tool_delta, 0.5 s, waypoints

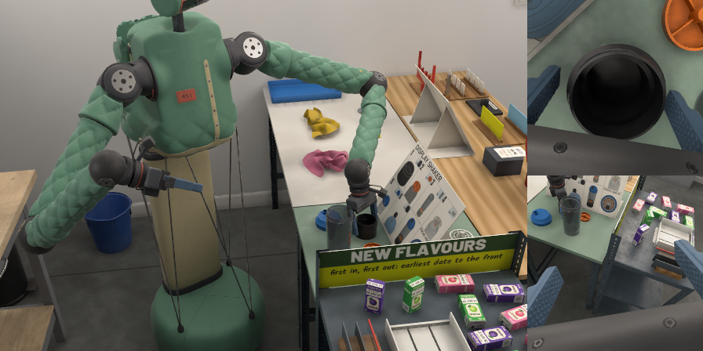R -222 784 1230, 86 44 27, 45 -39 -80, 110. L 304 1237 1642, 15 98 -16, -72 0 -70, 102. Base. Camera 2074, -2 53 85, 100 4 0

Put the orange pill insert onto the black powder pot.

R500500500 L520504436499503515500 B500500500
